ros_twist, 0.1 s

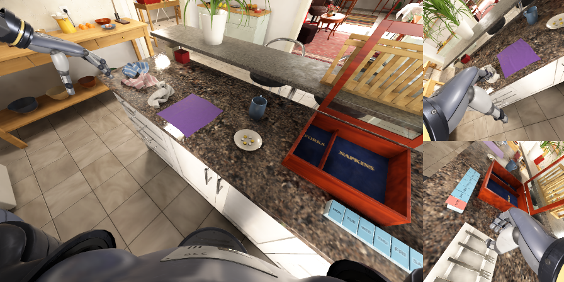R 173 -669 103, 1 0 -100, 73 68 0, 27, tips 15 26 124, 21 68 125, 4 68 126, -12 68 122, -28 71 109. L 499 420 254, 0 0 -100, -85 52 0, 96, tips 15 12 123, 21 -106 124, 4 -106 125, -13 -107 122, -28 -104 102. Base. Head 6 52. Camera 125 8 484, 62 6 -78, 10 -100 0

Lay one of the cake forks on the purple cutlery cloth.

right_twist: {linear: {x: 0.002, y: 0.007, z: -0.130}, angular: {x: 0.00, y: 0.00, z: 0.00}}
right_gripper: {position: 0.027}
right_thumb: {thumb_x: 0.000, thumb_y: 0.000, thumb_z: 0.000}
right_index: {index_x: 0.000, index_y: 0.000, index_z: 0.000}
right_middle: {middle_x: 0.000, middle_y: 0.000, middle_z: 0.000}
right_ring: {ring_x: 0.000, ring_y: 0.000, ring_z: 0.000}
right_little: {little_x: 0.000, little_y: 0.000, little_z: 0.000}
left_twist: {linear: {x: 0.000, y: 0.000, z: 0.000}, angular: {x: 0.00, y: 0.00, z: 0.00}}
left_gripper: {position: 0.096}
left_thumb: {thumb_x: 0.000, thumb_y: 0.000, thumb_z: 0.000}
left_index: {index_x: 0.000, index_y: 0.000, index_z: 0.000}
left_middle: {middle_x: 0.000, middle_y: 0.000, middle_z: 0.000}
left_ring: {ring_x: 0.000, ring_y: 0.000, ring_z: 0.000}
left_little: {little_x: 0.000, little_y: 0.000, little_z: 0.000}
cmd_vel: {linear: {x: 0.000, y: 0.000}, angular: {z: 0.00}}
head: {pan: 0.00, tilt: 0.00}
